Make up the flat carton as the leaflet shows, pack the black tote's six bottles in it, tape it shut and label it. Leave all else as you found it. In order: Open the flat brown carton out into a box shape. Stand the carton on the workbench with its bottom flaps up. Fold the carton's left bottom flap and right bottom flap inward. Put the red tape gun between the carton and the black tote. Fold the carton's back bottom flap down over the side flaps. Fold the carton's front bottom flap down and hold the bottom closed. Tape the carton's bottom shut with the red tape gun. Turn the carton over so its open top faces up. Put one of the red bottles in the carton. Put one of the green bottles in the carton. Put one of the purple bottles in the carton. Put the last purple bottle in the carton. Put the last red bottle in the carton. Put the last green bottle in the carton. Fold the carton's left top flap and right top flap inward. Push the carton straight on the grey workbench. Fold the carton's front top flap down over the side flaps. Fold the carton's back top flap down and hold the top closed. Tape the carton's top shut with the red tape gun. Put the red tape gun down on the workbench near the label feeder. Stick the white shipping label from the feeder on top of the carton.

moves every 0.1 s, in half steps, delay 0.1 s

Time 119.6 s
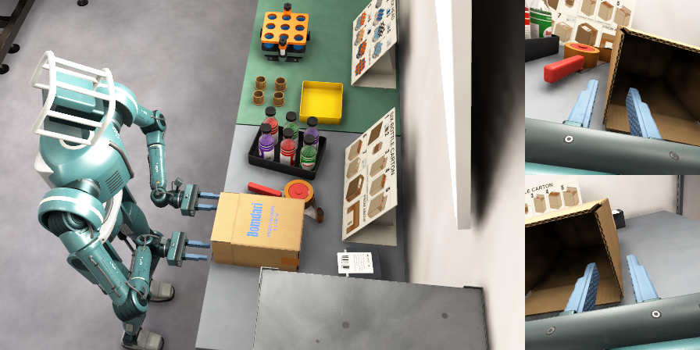C554 R448945492599501488488500401036e394912431 L455947543599500488488500401037e387925620

R548500494e520486502 L548500494
R540500497 L540500495
R521502499 L523500497
R506500499
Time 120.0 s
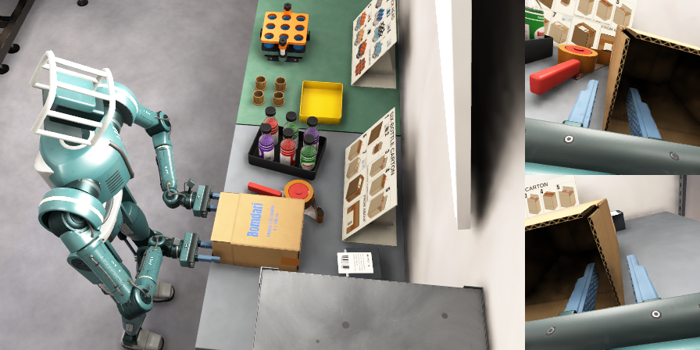C554 R458945491599501488488500401036e397910432 L465947542599500489489500401037e391925618

hold
R500500500500500500464 L498500502500500500464
hold
hold
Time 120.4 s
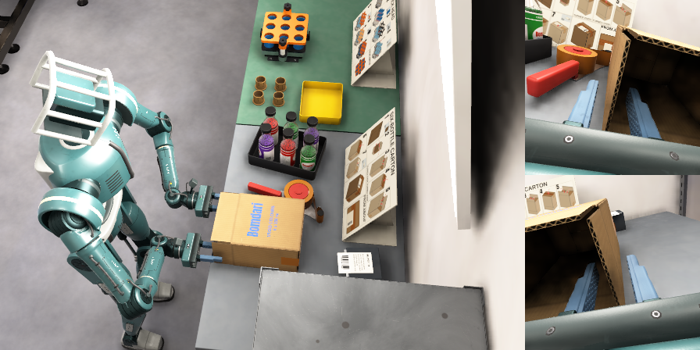C554 R458945491599501488488500401031e397910432 L465947542599500489489500401028e391925618

hold
hold
hold
L500502500
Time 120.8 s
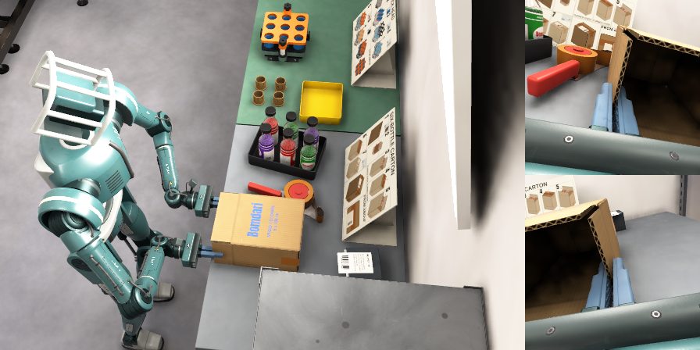C554 R458945491599501488488499401003e397910432 L464947542599500488488499401003e391925618

hold
hold
hold
R500474500505500507500 L500478500505500507500
R502446500505500515500 L502448500505500515500e512484521
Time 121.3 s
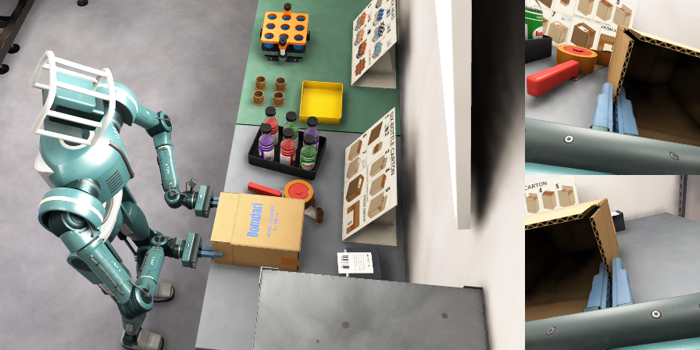C554 R458943491599503488488498401003e397909431 L465945542599502489489499401003e391924619

R506420499506500528500 L502424500506500528500e521478523
R507408497508502539500 L504412501506500538500e532480513
R509402498508502545500e527438471 L504406501506500544500e548480498
R511404498509502549500 L506406501508500549500e564480478
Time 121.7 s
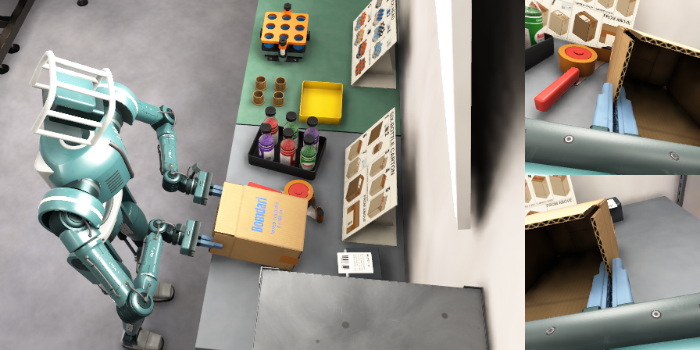C554 R459925491594532489489499401003e401897423 L465927542594531490489499401003e398920621

R513408497509502553500e533444491 L508410500509502551500e578476456
R513416495507502553500 L509420498509502551500e585472439
R517422496507502553500 L513426499509502551500e588462427
R524428495508504555500 L517434498509502553500e588448427
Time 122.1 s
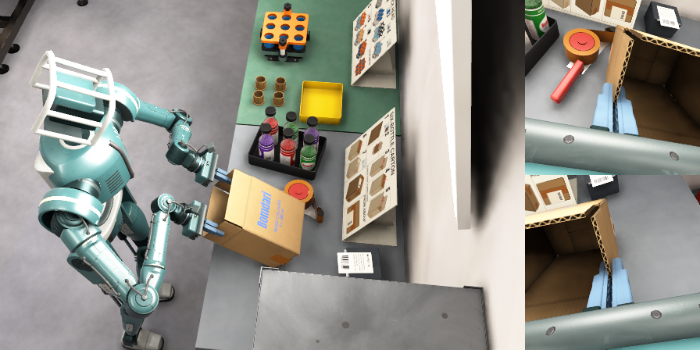C554 R461906491574567492490499401003e409885423 L468908542574567492490499401003e416914608

R528440496507504553500 L519446496509502551500e595404470
R528454496506504548500e536446522 L521458497508502547500e588372509
R531466497507502551500e533432520 L523470499508502547500e566378515
R536474496506502555500e532420523 L527480498509502553500e550396497
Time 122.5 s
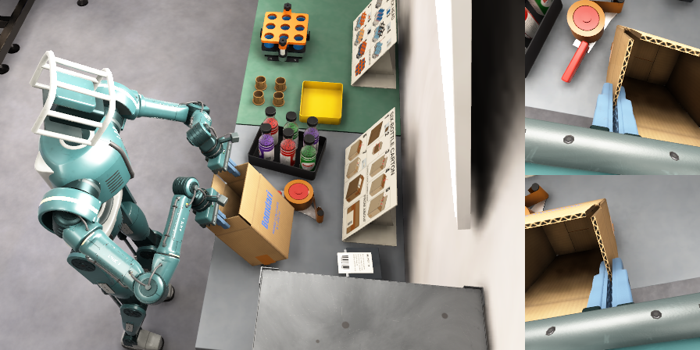C554 R466895491542591496491499400003e417872428 L473898541542591495491499400003e435890604

R541488493506504555500e532426532 L534492495509504553500e537416482
R547500492504504554500e531440544 L540504497507504553500e529428470
R541512493509504543500e524466540 L535516498501504543500e517450477
R528526492513504523500e507500514 L524528501490504524500e503480503
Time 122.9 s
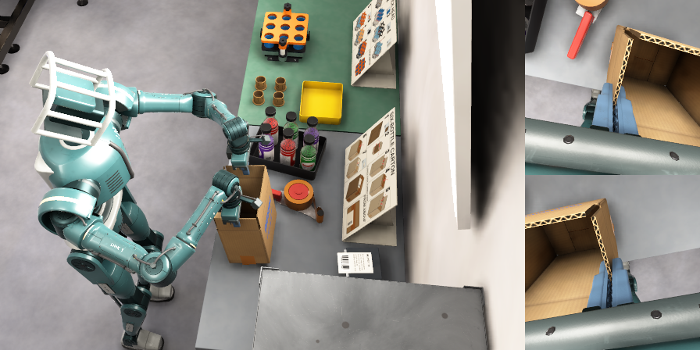C554 R474895490504600501491501400003e423859435 L480897541504600498491498400003e441875599

R513528489525504508500e486526478 L511530505477504511500e491502539
R503520486541504499500e468538450 L502522511459504507500e480512569
R501512486554504496500e453548434 L499514514445504506500e469526583
R501514486559504495500e446562439 L497514514441504507500e460544577
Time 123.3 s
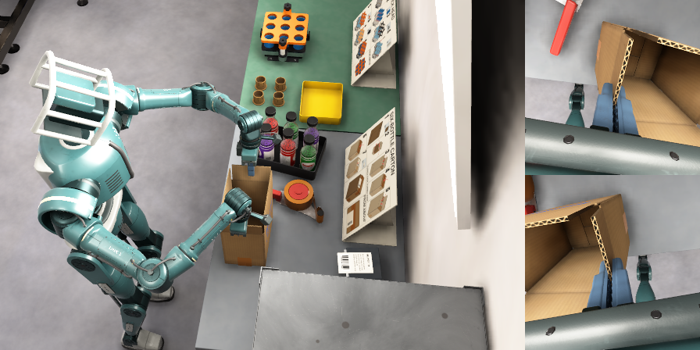C554 R475898487502595530491530405003e417866427 L482901543498595470491470405003e437877611

R501518486561504495500 L497516512441504507500
R501520488562506496500 L498516510437504508500
R500520492562506496500 L498518508437504508500
R501522494562506496500 L497520505437506508500
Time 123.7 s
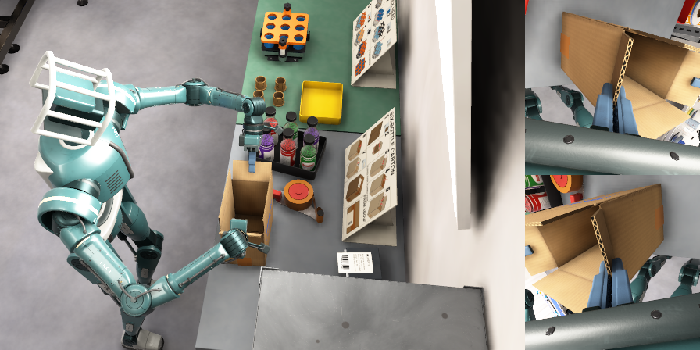C554 R475900484506572569493570428003e405880417 L483903546495572431493431428003e427889623

R501522496561504495500 L495518503439504507500
R502520498556504496500 L496518501443504508500
R502516500539504499500 L496514499460506505500
L493508494481506504500
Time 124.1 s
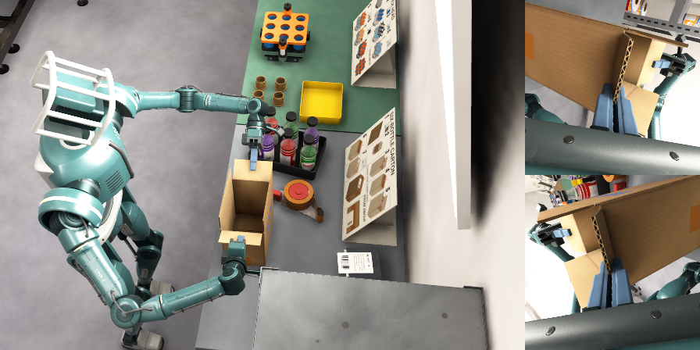C554 R475903482508540591496592460003e397892416 L484905548492540409496409460003e419900624

R503502507491504502500 L492504490506504499500
R504498511466502505500 L491498486531504497500
R503494513451502508500 L491496484550504497500
R503494515443502508500 L492494482556506496500
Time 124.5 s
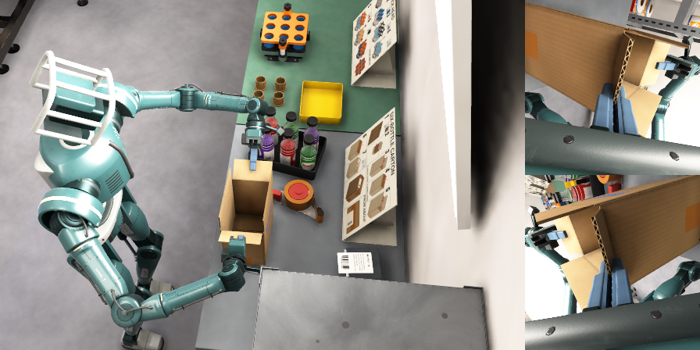C554 R475901482507559581494581442003e401885416 L483904548494559419495419442003e423894625

R503496515447502507500 L494496482552506495500
R504498511458502505500 L493498484542506497500
R503504507474502505521 L494502488527504500521
R503506505489502504500e511486507 L495504493512504501500
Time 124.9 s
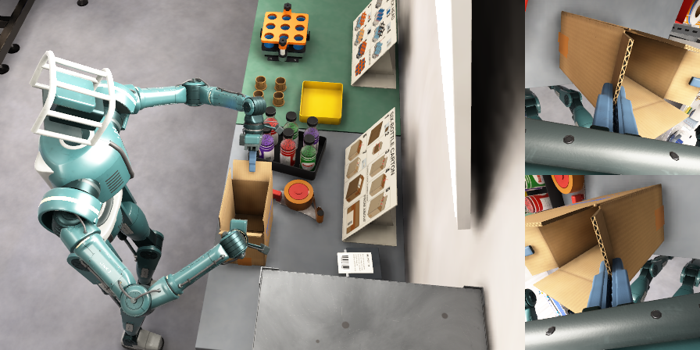C554 R475899485505581558492558419003e409877419 L483902545495581442493442419005e431885620

R502508502 L497506495
R500502500500502500500
hold
hold
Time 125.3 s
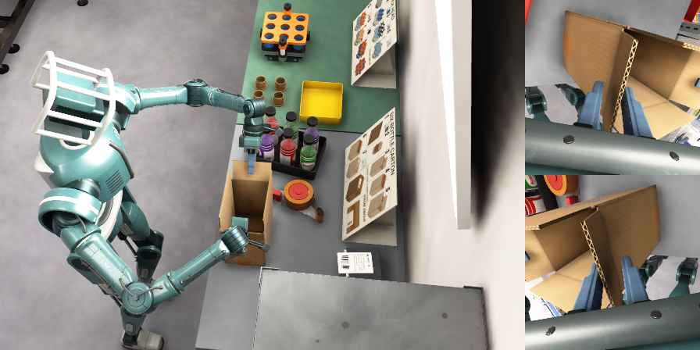C554 R475900485505582557491557419024e409876419 L482902545494582443492443418024e431885620

R500490492 L500490508
R499468477 L503468523
R497452467 L503454533
R497454469 L503454533
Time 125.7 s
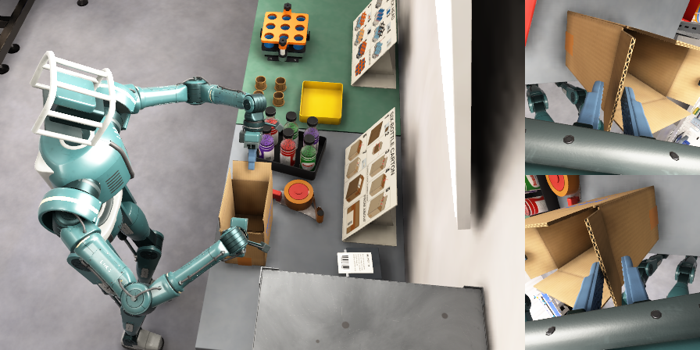C554 R475894481505582557491557419024e408873418 L483896549494582443491443419024e431882621

R499468477 L503468523
R500486490
L500498502
hold
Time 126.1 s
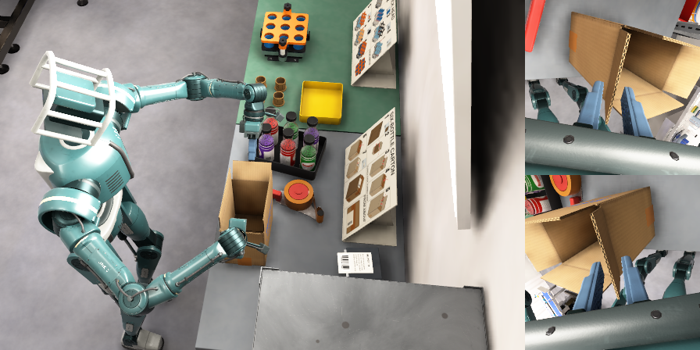C554 R475890478505582557491557419024e408871417 L483892552494582443492443419024e431880623

hold
R498478498 L500502508503514488532
R494458492497502495500 L500500516508532475500e498488510
R472456471490506488500 L499498524512544466500e497484514
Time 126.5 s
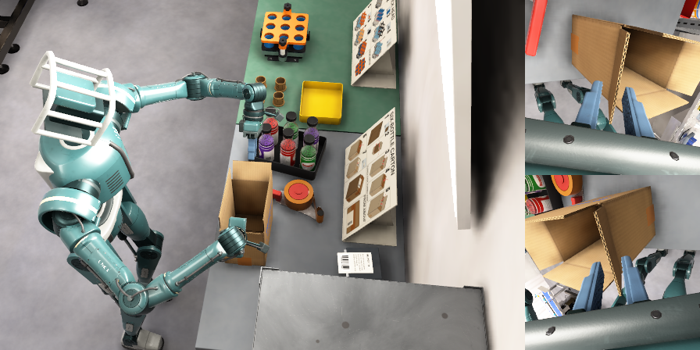C554 R474885477507582556491557418024e408869416 L483892554495584446477446419036e431879623

R448468449486512480500 L500498529513552460500e495486515
R438474437485514476500 L499500531514556458500
R437476435483514474500 L501498531515558458500
R438478437481514473500 L501500531517558461500
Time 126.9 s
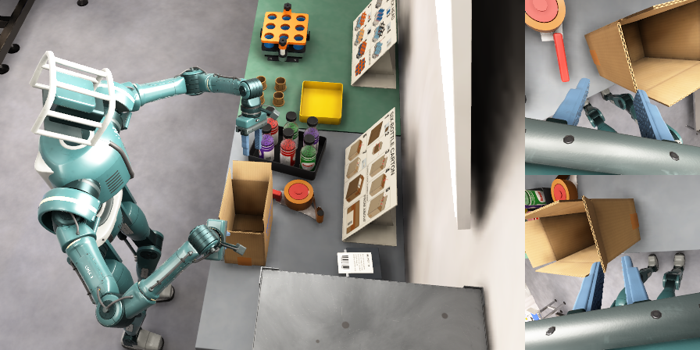C554 R462879465527585545492548413024e391866404 L483892560502589455432468434056e430876627

R436476437483514474500 L501500533517560463500
R438476437483512476500 L500500535518560465500
R441476442484512478500 L502500535520562466500
R455482455487510483500 L504502536522562468500
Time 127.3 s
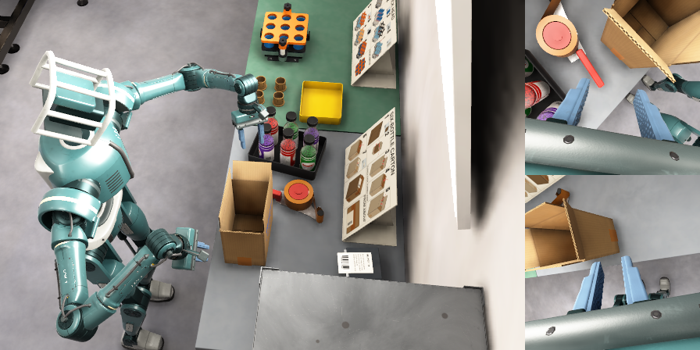C554 R448874451547583530491538408024e368861395 L483892568509593465405497469056e428874630

R468488468490506488500 L504502536521564470500
R485494484 L506502536521562472500
L506504538522564474500
R500500498500500500500 L506504538524564477500
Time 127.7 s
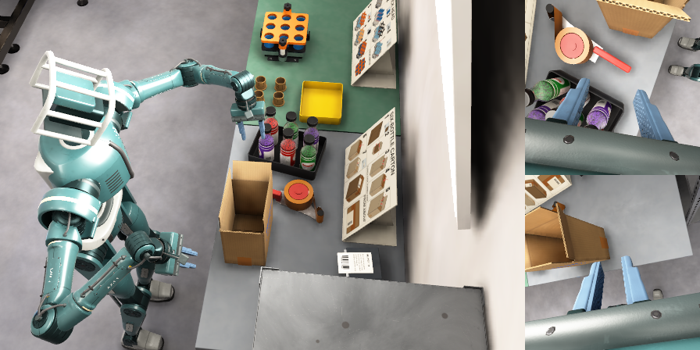C554 R444872447552581525490535407024e359859394 L484893576515596475404520518056e425873634

L506504538526564477500
L505506540525564479500
L507508541525566481500
L509510543526566483500
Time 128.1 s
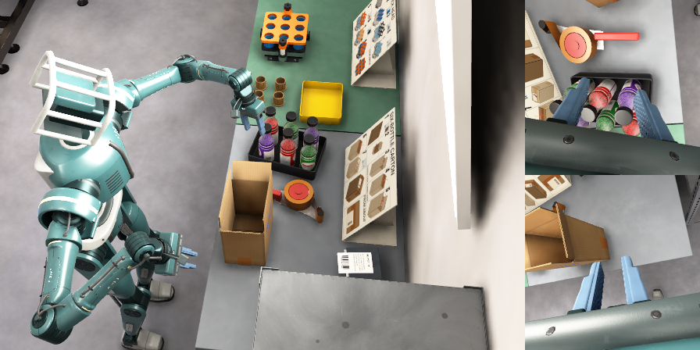C554 R444872447553581525490535407024e359859394 L486894586521597485433525570056e422871638

L508510545526566483500
L508512545525566487500e478488524
L508516547527566490500
L511518552527566490500
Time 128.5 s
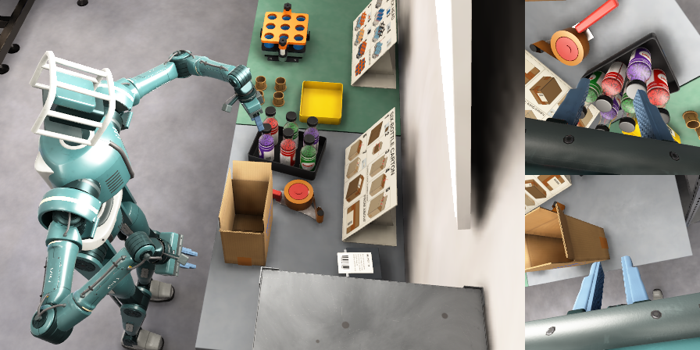C554 R444872447552581525490535407024e359859394 L488896595525597492472515595056e418869642

L511520554525564491500
L509518549520550494500
L507516541513534497500
L505510526506518499500
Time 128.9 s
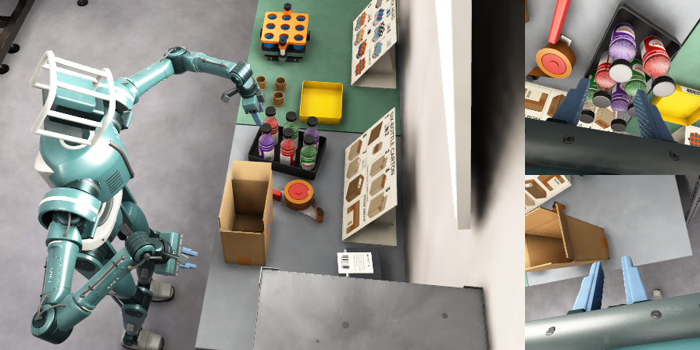C554 R444872447553581525490535407024e359859394 L490900605527596496510501600056e414869646

hold
hold
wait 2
B501500500
B510499500
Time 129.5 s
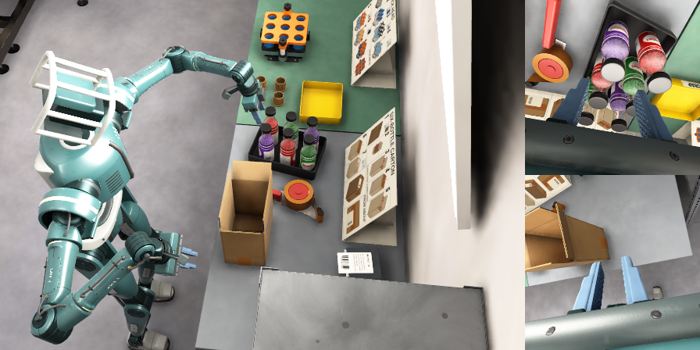C554 R444872447553581525490535407024e359859394 L490901607527596496512500599056e414869646

B525497499
R506504499 B539496499
B546495499
B544495499
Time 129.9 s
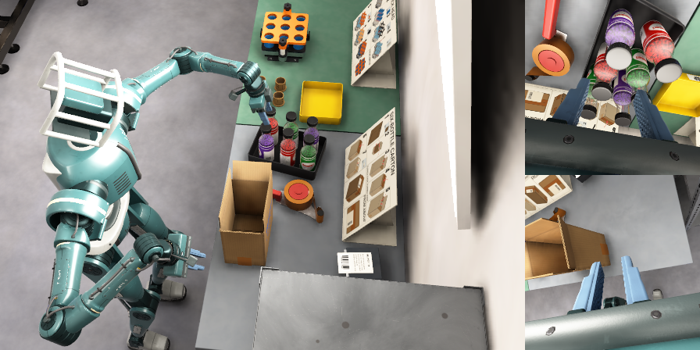C554 R456872444553581525490535407024e373859391 L502901604527596496512500599056e429869643

B533497499
B517498499
hold
L494496501500500498500
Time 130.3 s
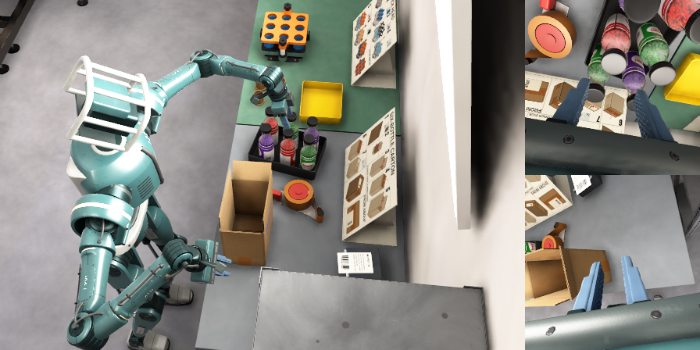C554 R468873441552582525490535407024e382859389 L515901600527596496513500599056e438869641

hold
hold
hold
hold
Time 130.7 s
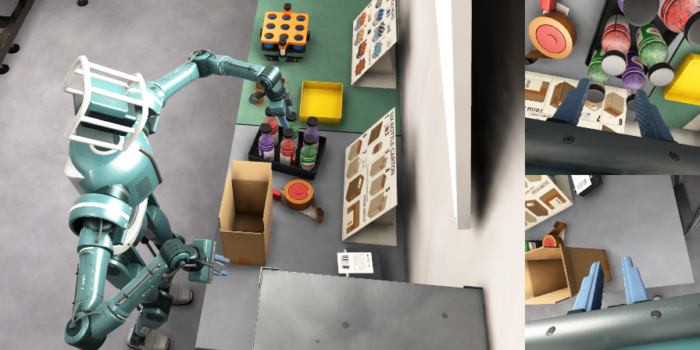C554 R467872441553581525490535407024e381859389 L514901601527596497513500599056e437869641

hold
hold
L504526499
L507552497
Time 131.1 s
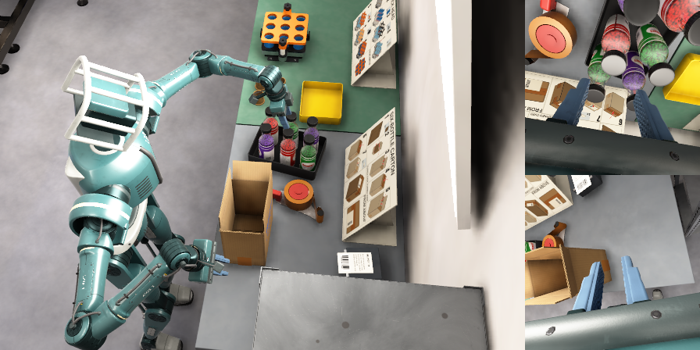C554 R467872441553581525490535407024e381859389 L514901601528596496513500599056e437870641

L505564497
L504560499
L502552500
L500544500
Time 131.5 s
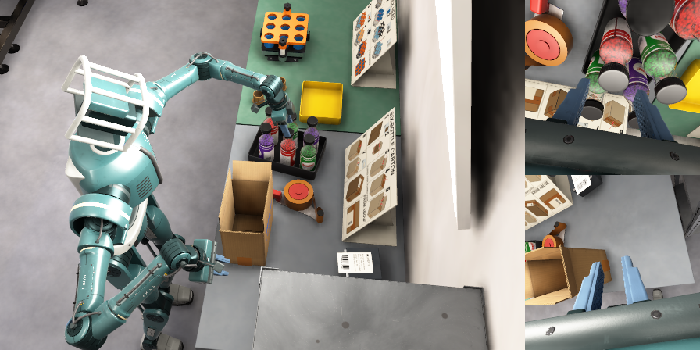C554 R467872441553581525490535407024e382859389 L515915600527596497513500599056e436874641

L500526500
hold
hold
L498500500500500500460
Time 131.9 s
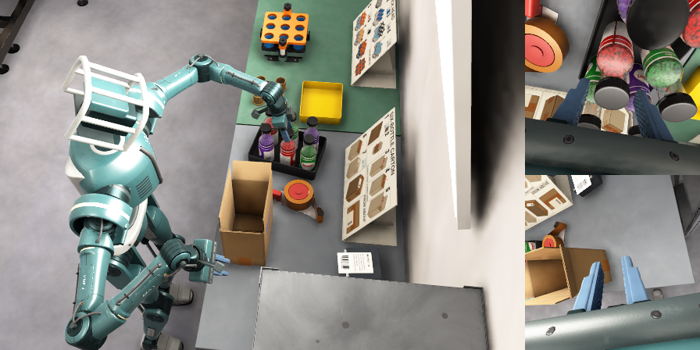C554 R467872441553581525490535407024e382859389 L515919600527596497513500599056e436875641

L500500500500500500460
L500500500500500500460
L500498500500500500460
L500498500500500500460
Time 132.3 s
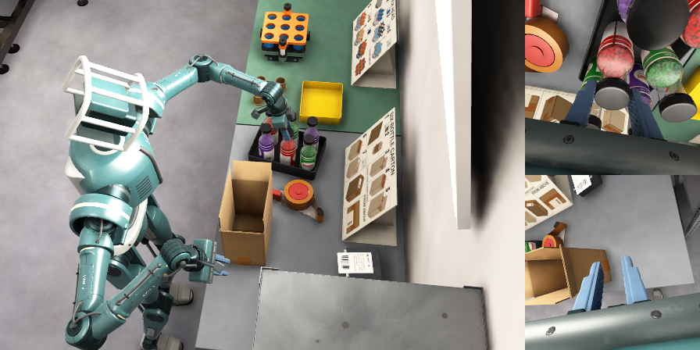C554 R467872441553581525490535407024e382859389 L515919600527596497513500599040e436875641

hold
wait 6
L498470498
L498440498
L497416493
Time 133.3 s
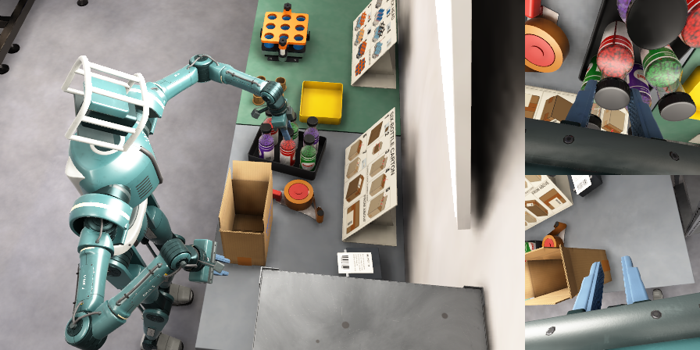C554 R467872441553581525490535407024e382859389 L515915600527596497513500599039e437873641

L495402487
L492396474
L490402463
L488404454
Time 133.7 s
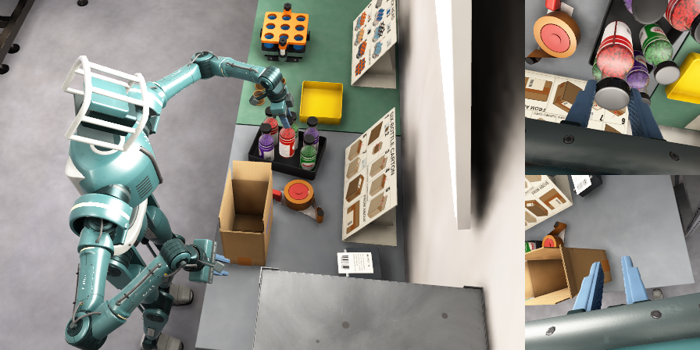C554 R467872441553581525490535407024e382859389 L513894596527596497513500599039e442867638

L486408452e532452474
Re502500500 L484410451e523434479
L485406449e519422478
L485408449e513418476
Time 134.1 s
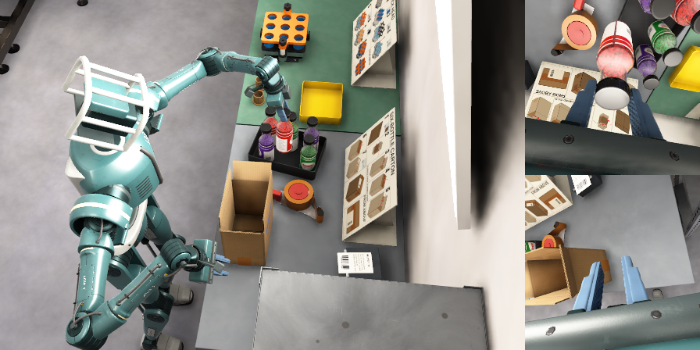C554 R467872441553581525490535407024e382859389 L510874585527596496513500599039e448854632

L483408447e513414468
L481414440e508414465
L480420434e503412460
L478432425e500416455
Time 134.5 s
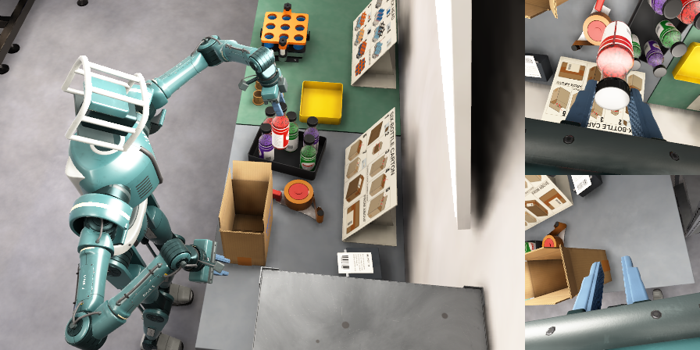C554 R467872441553581525490535407024e382859389 L506855573527596496513500599039e450835625

L474444416e504428448
L472458408e511448441
L472472404e516464436
L471486401e519474433
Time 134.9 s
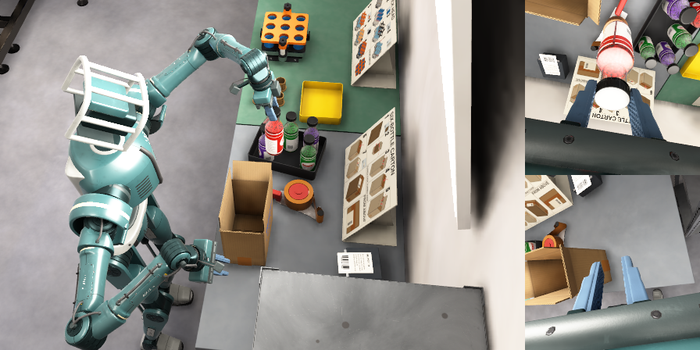C554 R467872441553581525490535407024e382859389 L501844554527596496513500599039e451823612

L469496399e518478430
L467500398e516480428
L469502401500500500500e513482425
L469502399e510484420
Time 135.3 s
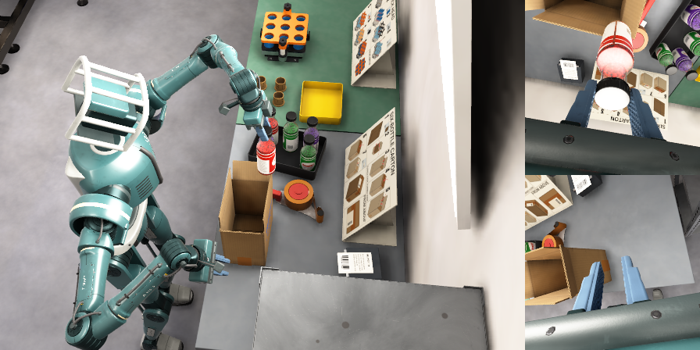C554 R467872441553581525490535407024e382859389 L494843531527596496513500599039e455819596

L471502399e504486417
L469504401e500486416
L472504408e496490419
L476502425e493492433
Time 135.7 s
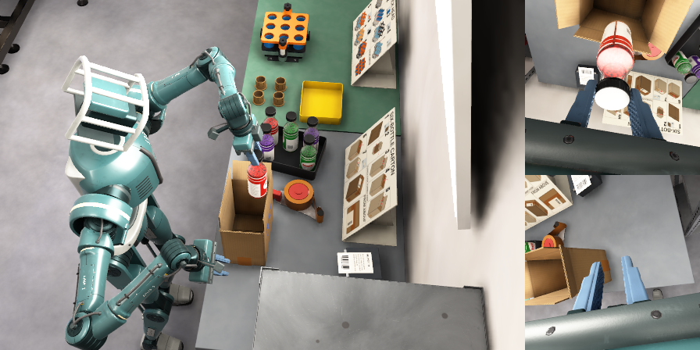C554 R467872441553581525490535407024e382859389 L487844510527596497513500599039e455816578

L483502447
L492500474
hold
hold
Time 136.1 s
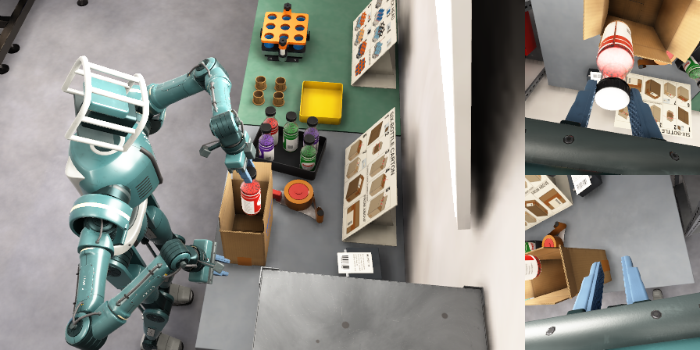C554 R467872441553581525490535407024e382859389 L484844500527596496513500599039e454815571

hold
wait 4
L500500500
hold
hold
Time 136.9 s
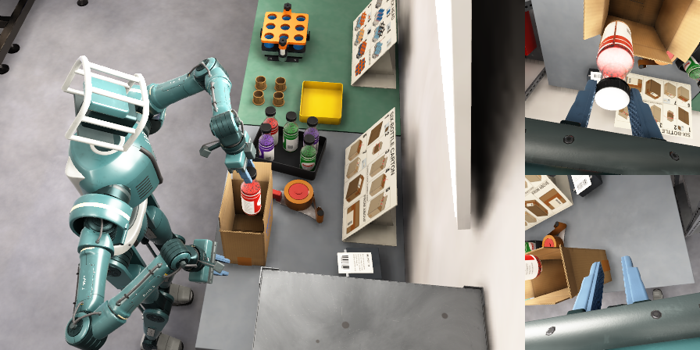C554 R467872441553581525490535407024e382859389 L484844500527596496513500599039e454816572

hold
L500524500
L502554500
L504580501
L502592498e522536513
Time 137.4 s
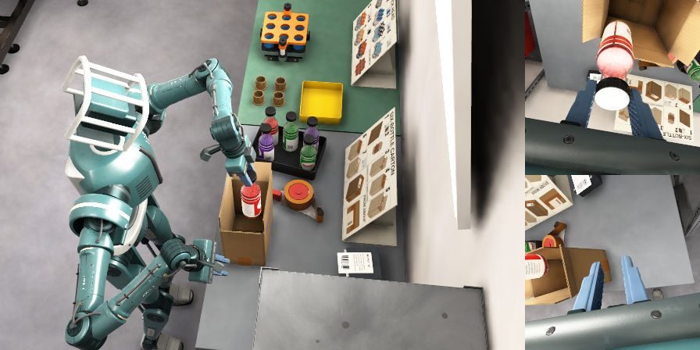C554 R467872441553581525490535407024e382859389 L485852500527596496513500599039e457820574

L501600496e522540511
L500600498e522542511
L502602502498500502500e521546515
L501600504496500501500e519546517
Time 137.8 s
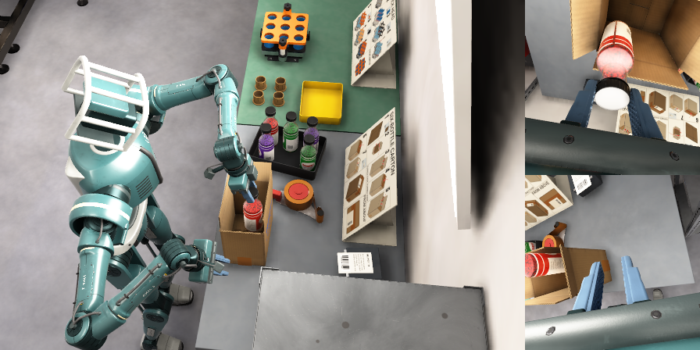C554 R467872441553581525490535407024e381859389 L485875499528596496513501599039e462830577

L499600504e516546510
L498600502e514546501
L498598500e513546499
L498592500500500502500e511544496
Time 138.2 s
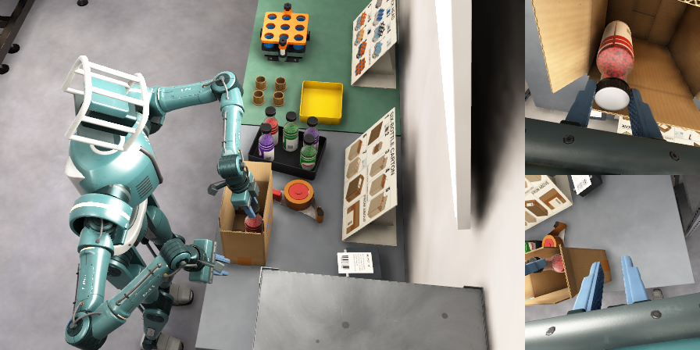C554 R467872441553581525490535407024e382859389 L485897500527596494513502599039e465840578

L500572500e507534495
L498552500
L498536500
L500530500
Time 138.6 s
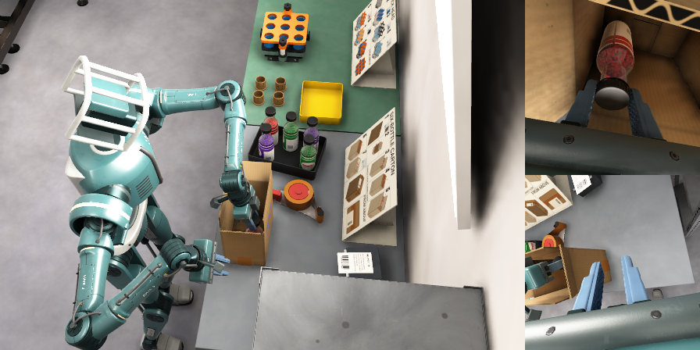C554 R467872441553581525490535407024e382859389 L485912500527596494513502599039e467846577

L500528502
L500524502
L498514500
hold
